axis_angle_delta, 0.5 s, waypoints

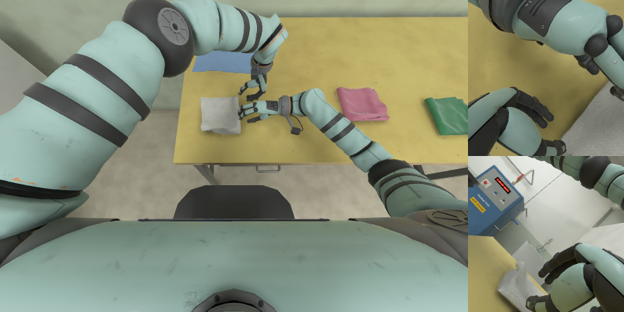R 421 -43 852, 0 67 -75, 0 75 67, 28, tips 13 19 105, 18 60 105, 3 60 105. L 520 -44 852, 1 67 -74, 0 74 67, 29, tips 13 -19 104, 18 -60 106, 3 -60 105. Base. Head 0 63. Camera 127 -3 1324, 32 0 -95, 0 -100 0

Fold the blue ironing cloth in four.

right position: 0.0 -0.4 2.0; rotation: -0.01 0.77 -0.63 0.7; gripper: 2.8; thumb: 0.0 -0.1 0.0; index: 0.1 0.0 0.0; middle: 0.0 0.0 0.0
left position: 0.0 -0.4 2.0; rotation: -0.25 0.97 0.05 0.4; gripper: 2.9; thumb: 0.0 0.1 0.0; index: 0.0 -0.1 0.0; middle: 0.0 -0.1 0.0
base: 0.0 0.1 0.0
head: 0.0 -0.1
